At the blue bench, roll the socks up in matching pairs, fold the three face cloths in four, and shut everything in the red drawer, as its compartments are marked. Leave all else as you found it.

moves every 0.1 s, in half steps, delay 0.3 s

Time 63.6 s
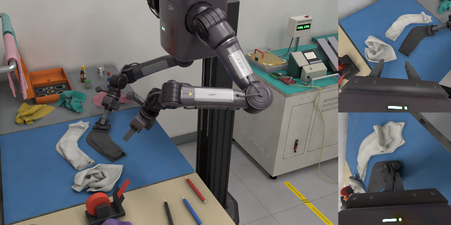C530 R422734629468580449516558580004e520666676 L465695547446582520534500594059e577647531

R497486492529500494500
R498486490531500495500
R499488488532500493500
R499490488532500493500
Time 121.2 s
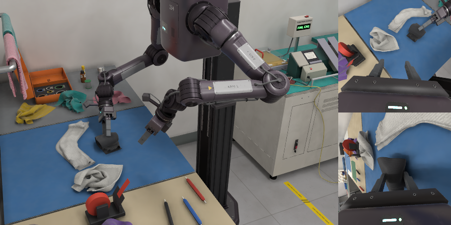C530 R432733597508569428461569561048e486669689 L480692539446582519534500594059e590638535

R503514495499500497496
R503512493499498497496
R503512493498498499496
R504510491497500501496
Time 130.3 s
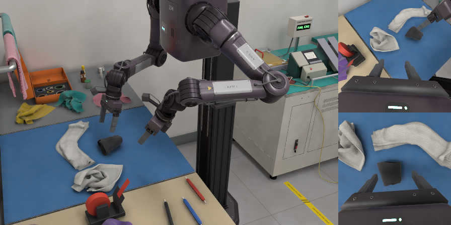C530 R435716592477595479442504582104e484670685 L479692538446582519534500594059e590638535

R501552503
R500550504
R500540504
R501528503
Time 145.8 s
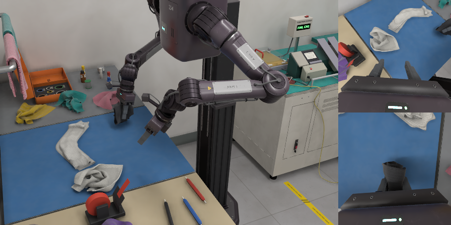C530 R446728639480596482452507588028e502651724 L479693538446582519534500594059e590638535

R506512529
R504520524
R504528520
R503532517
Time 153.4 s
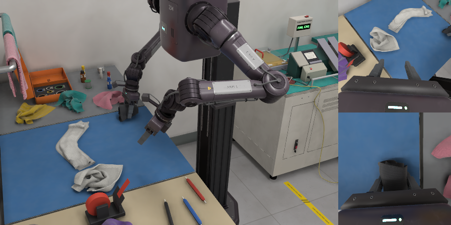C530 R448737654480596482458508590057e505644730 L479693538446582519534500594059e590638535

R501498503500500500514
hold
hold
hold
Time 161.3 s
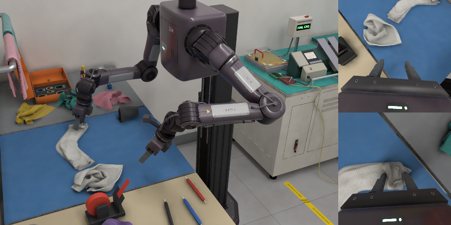C530 R393737628471596498521508597045e473689685 L479714538446582519534500594059e590660535

R499502488488500503495
R501504489488500503500
R500504491488500503495e499498515
R501504489486498502500e499498515
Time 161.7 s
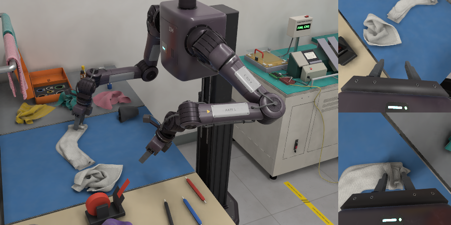C530 R393737626470595492521515597036e474689686 L479714538446582519534500594059e590660535

R500504491487498500495
R501506494491500500500
R502506496495500502495
R502506496
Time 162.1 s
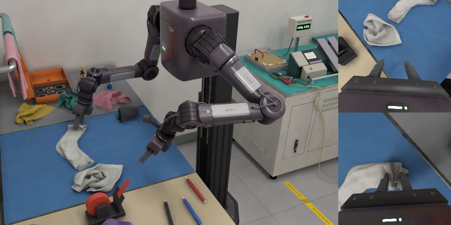C530 R393737625469594485520522595027e475689688 L479714538446582519534500594059e590660535

R502504496498500499495
R502504496498500499500
R501504498497500501495
hold
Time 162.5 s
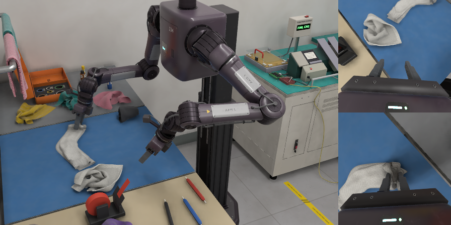C530 R393737625468593484521524595018e475689689 L479714538446582519534500594059e590660535

R502502501500500500496
hold
R500502500498500499497
hold
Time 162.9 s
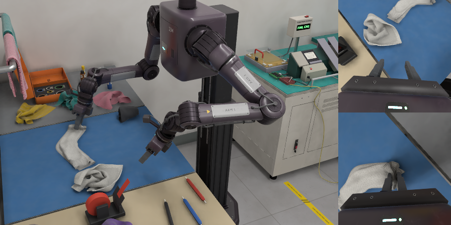C530 R393737624468593484521524595009e475689689 L479714538446582519534500594059e590660535

hold
hold
R502498501514498498497
R502492501529498494500
R501488498537500493500
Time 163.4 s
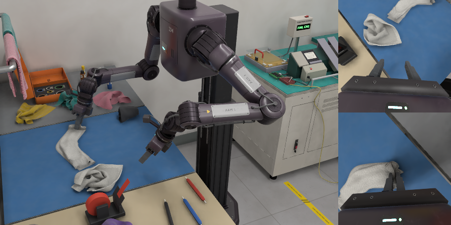C530 R393737624468593483521524595008e475689689 L479714538446582519534500594059e590660535

R499484497537500493500
R499482497537500493500
R500484496535500492500
R501488494535500492500
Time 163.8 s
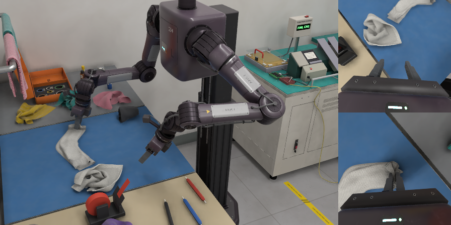C530 R392736624472596503521503598007e469688678 L479714538447582519534500594059e590660535

R499490493534500494500
R497492492532500493500
R498492490532500493500
R499492488532500493500
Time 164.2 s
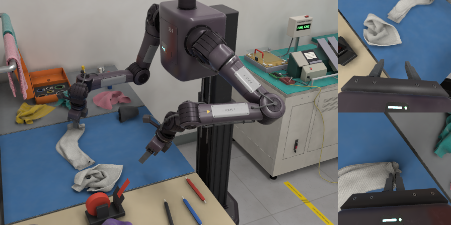C530 R392733622478593529520475595007e461685668 L479714538446582519534500594059e590660535

R501494489531500495500
R501498489529500494500
R499500488528500493500
R497502488527500495500
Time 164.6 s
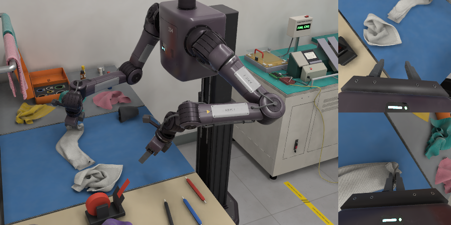C530 R391731619483584551518452586007e453679658 L479714538446582519534500594059e590660535

R499506488525498494500
R501508489525498494500
R501506489524500496500
R499502488515500496500
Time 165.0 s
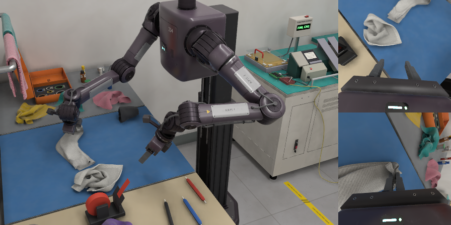C530 R391732617486573566516436575007e448673650 L479714538446582519534500594059e590660535

R497502488
R498504490500500500500
R498500495499500502506
Re504500495
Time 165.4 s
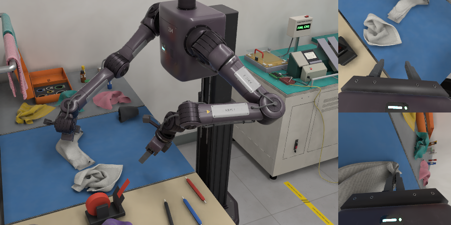C530 R390733613489562578513423563007e445657632 L479714538446582519534500594059e590660535

R505496504500500500511
R506494510
R504492511500500500516
R504492511
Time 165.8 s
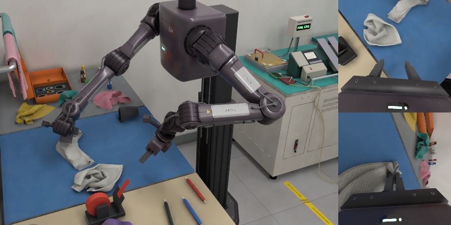C530 R389734611489562578514424563007e446656629 L479714538446582519534500594059e590660535

R506492507498500499500
R503494499493500501500
R501492489488500503503
R498490481485500504500
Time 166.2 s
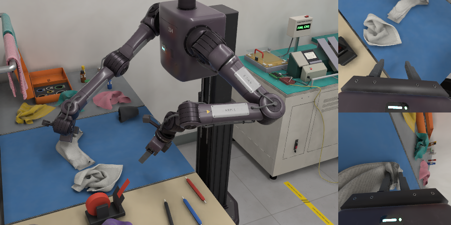C530 R390733612489562578514423563023e445659633 L479714538446582519534500594059e590660535

R496490476485500504500
R497490479486500502500
R499488484483500503510
R502486492476500504500
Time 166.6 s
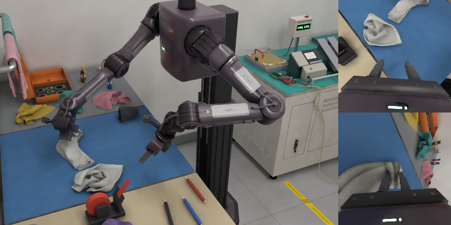C530 R389731608487569571515430570026e444661637 L479714538446582519534500594059e590660535

R502482501469500505508
R503474508465500508500
R502468510465500508508
R503468512465500508500
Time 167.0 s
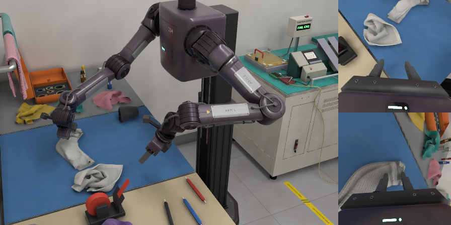C530 R389729604485579560517443580042e447669645 L479714538446582520534500594059e590660535

R502470514465500508508
R502478514465500508500
R504484515465502508504
R506494516463500507500
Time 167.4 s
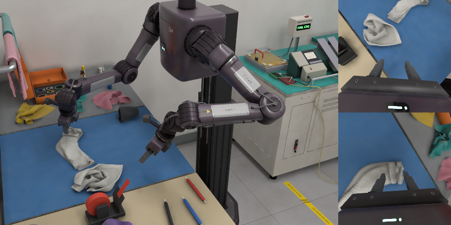C530 R389722607480591536519467592058e455680657 L479714538446582519534500594059e590660535

R504500520463500507504
R503504521465500508500
R504506524465500508504
R507506523463500507500
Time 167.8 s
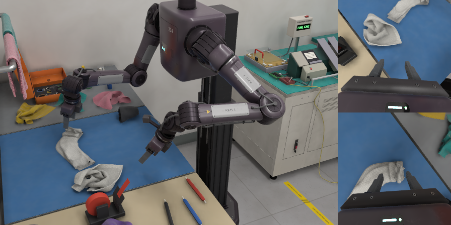C530 R390720610474596510521495598068e466687665 L479714538446582520534500594059e590660535

R505504522463500507503
R505504518463500507500
R503502512465500508500
R503500508480500506500
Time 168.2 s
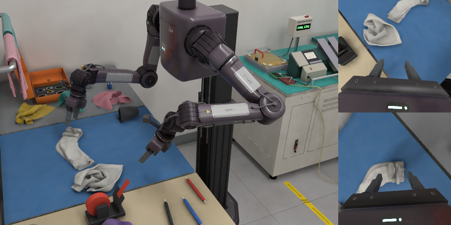C530 R391721615469594484520523595075e480691670 L479714538446582519534500594059e590660535

hold
hold
R499500502
R501502503500500500495
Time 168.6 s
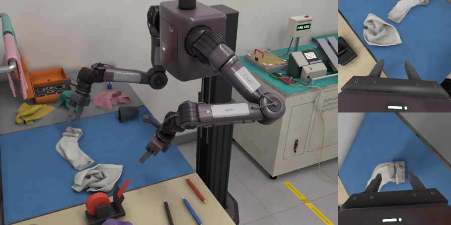C530 R391722617464587466519542589075e487692669 L479714538446582519534500594059e590660535

R502512505503500499500
R502522510505500498500
R502530510507500499495
R502532510507500499495
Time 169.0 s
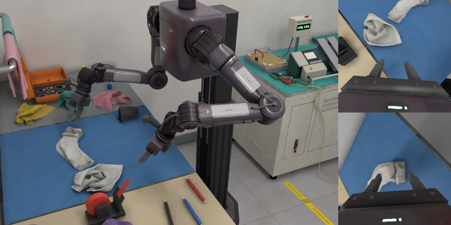C530 R391722617464587466519542589075e487692670 L479714538446582519534500594059e590660535

R502526505504500500495
R502522501503500499495
R501518498503500499495
R499516497503500499495
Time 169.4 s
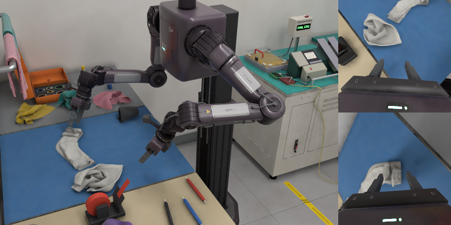C530 R391729618465589471519537591062e485692677 L479714538446582519534500594059e590660535

R501516498503500499495
R501514498502500501495
R500512500505500498495
R500512500511500496495
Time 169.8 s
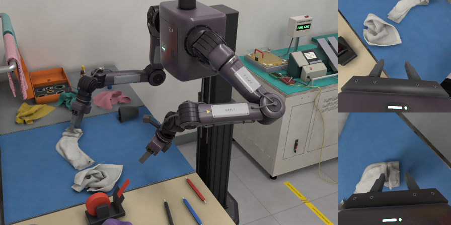C530 R391733618466590473520535592052e483692679 L479714538446582519534500594059e590660535

R500510500512500497496
R502510501512500499495
R501506498504500500495
R500504496495500502495
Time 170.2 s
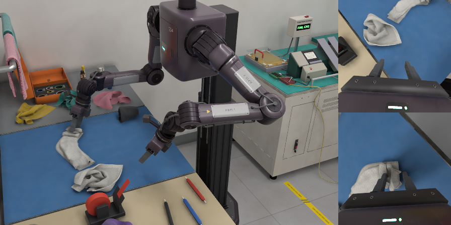C530 R391736617468592478520529594043e480691680 L479714538446582519534500594059e590660535

R499504493490500502495
R499502493488500501495
R499502493488500501500
R499502493488500503495
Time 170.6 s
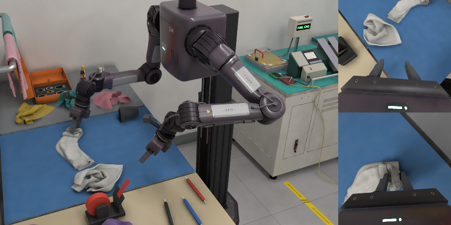C530 R391737616467592480520528594033e479691681 L479714538446582519534500594059e590660535

R499504493482500505500
R498502495478500505495
R498504495475500506500
R498504495475500506495
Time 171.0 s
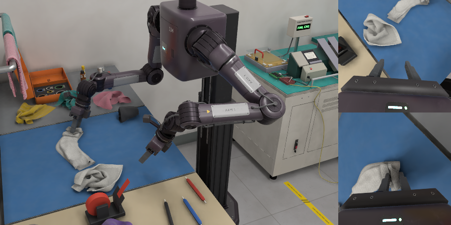C530 R391736615466590473520535591026e482691681 L479714538446582519534500594059e590660535

R498504495475500506500
R498502495478500505495
R498504495485500504500
R496502498495500502497
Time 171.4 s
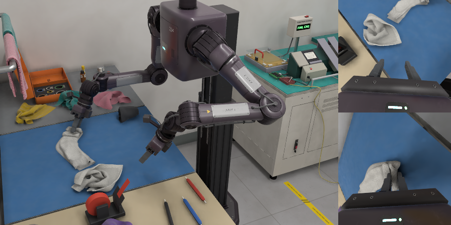C530 R391736614463582458518551584016e488692680 L479714538446582519534500594059e590660535

R498502499
R498500499499500502497
hold
R500500504500500500500
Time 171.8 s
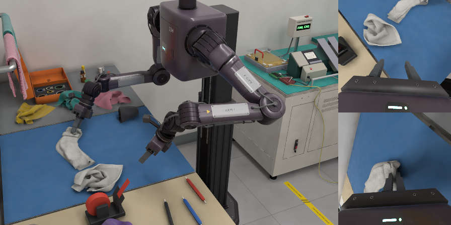C530 R391736614461578451517559579008e489692680 L479714538446582519534500594059e590660535

hold
hold
hold
hold
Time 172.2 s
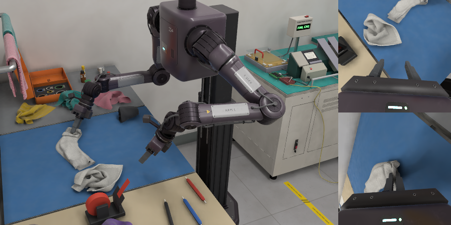C530 R390736614461578451517559579007e489692680 L479714538446582519534500594059e590660535

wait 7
Re496506503 L501498503e499504497
R502498501e496516500 Le499512493
Re495526496 Le498520490
R499500502e495532491 Le497524488
Re496530489 Le495522487
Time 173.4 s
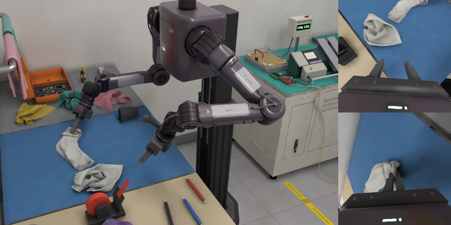C530 R390736614461578451517559579007e489694681 L479714538446582519534500594059e590661535

Re495526491 Le496518489
R499500502 L501500503
L501500503
hold
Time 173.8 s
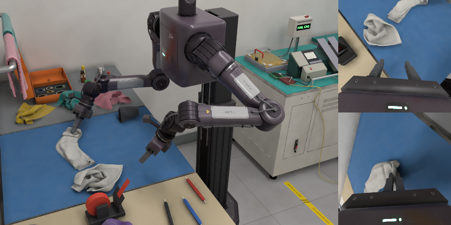C530 R390736614461578451517559579007e489700679 L479714538446582519534500594059e589666532

hold
R500490500510500498500
R501480498520498496500
R499476497525498494500
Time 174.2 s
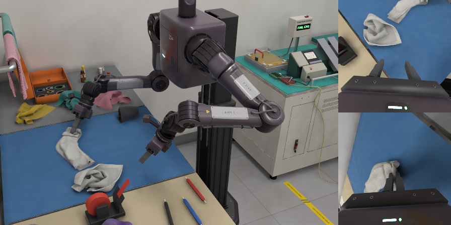C530 R390736614461578451517559579007e488700679 L479714538446582519534500594059e589666532

R498476495525498494500
R501480494527498495500
R500486496529498496500
R500488496529498496500 L501498503
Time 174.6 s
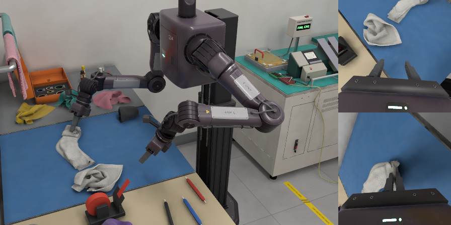C530 R390732613464585462518546587006e484700676 L479714538447582519534500594059e589666532

R498490495529496494500
R499492493531496495500
R500492491530496497500
R500492491529496496500
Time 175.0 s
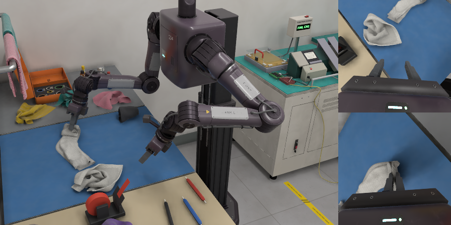C530 R390729611469594483517523596006e474698669 L479714538446582519534500594059e589666532

R500494491529496494500
R500496491529496494500
R500496491529498496500
R499496493530496497500
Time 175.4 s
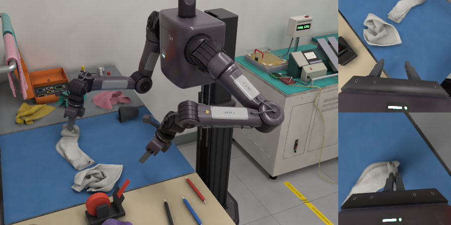C530 R389728608473596505515499599006e465695663 L479714538446582519534500594059e589666532

R499498493530496497500
R500500491528496498500
R498502490528496498500
R498502490530496497500
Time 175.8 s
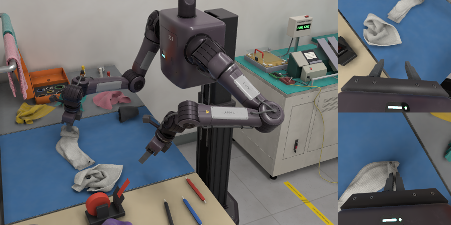C530 R389728606475593526512476596006e457690658 L479714538446582519534500594059e589666532

R499502488530496497500
R499502488530494497500
R501504489529494498500
R500504487528496498500
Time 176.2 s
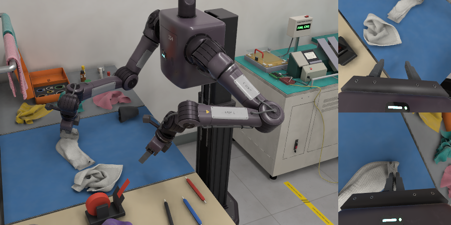C530 R388728604476587544509457590006e452685652 L479714538446582519534500594059e589666532

R498506486525496499500
R501508485525494499500
R502508487525494499500
R498506490515494501500
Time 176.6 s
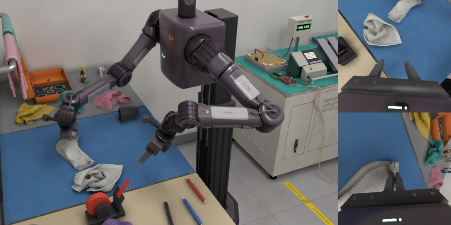C530 R388730600476574563504436576006e445672639 L479714538446582519534500594059e589666532

R497506492504496502500
R498506495500496504500
R500504496500496504500
R503502499499496502500e503502495
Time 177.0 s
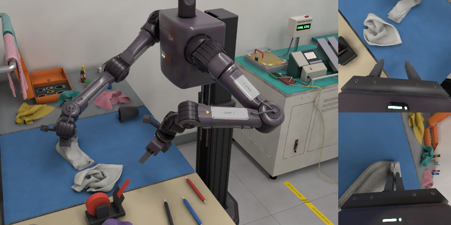C530 R387732596473565571502427568006e446661627 L479714538446582519534500594059e589666532

Re499506502
hold
hold
hold
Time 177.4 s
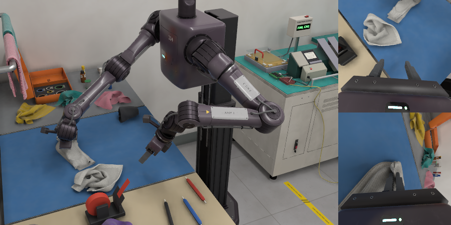C530 R387733595470565570501427568006e447661626 L479714538446582519534500594059e589666532

hold
R504498506
R503496508
R503496508
hold
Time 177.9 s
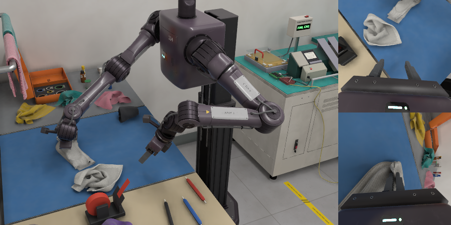C530 R387733595470565570501427568006e447662626 L479714538446582519534500594059e589666532

hold
R505496504498500499510
R504494506496500500500
R502494510
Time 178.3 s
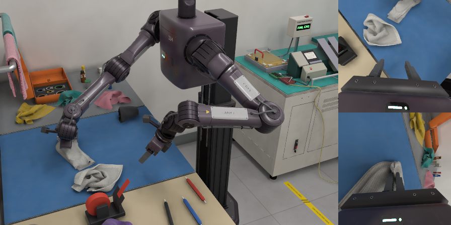C530 R387733596470565570501427568006e446662627 L479714538446582519534500594059e589666532

R501494512500500500510
R503492508
R504492506498500499500
R504490497487500500500
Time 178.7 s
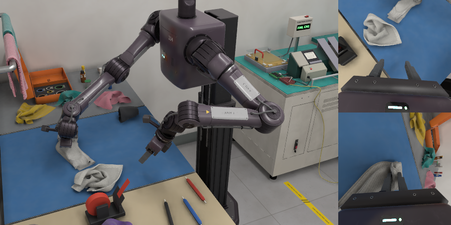C530 R387732597470566569501428570022e445665631 L479714538446582519534500594059e589666532

R502486490476500500504
R501480489471500500500
R501478489471502502508
R501478494469502501500
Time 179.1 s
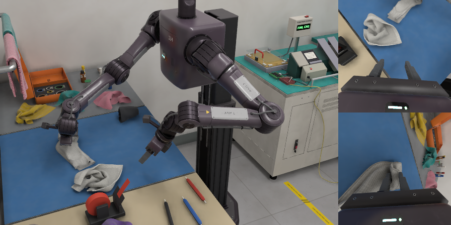C530 R387730595470572562501435576026e445670636 L479714538446582519534500594059e589666532

R502476501469502501509
R501474507469502501500
R501474512469502501508
R500476513469502501500
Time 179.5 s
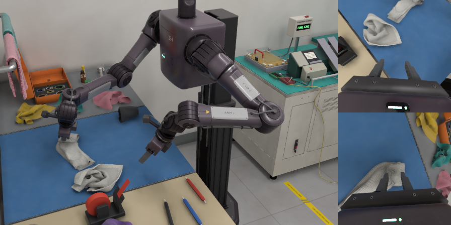C530 R387725593470585544502455589043e447678644 L479714538446582520534500594059e589666532

R501480516471502502509
R500484518471502502500
R501490516469502501504
R503496517468504503500
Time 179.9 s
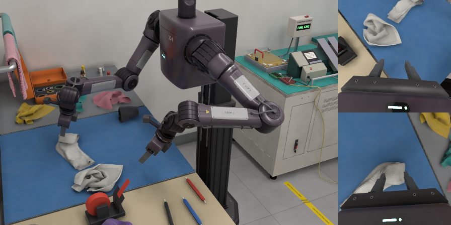C530 R387720596470593523504477597060e454686651 L479714538446582519534500594059e589666532

R504500520466504502503
R503502521466502502500
R506502520466502502504
R506502520466502502500
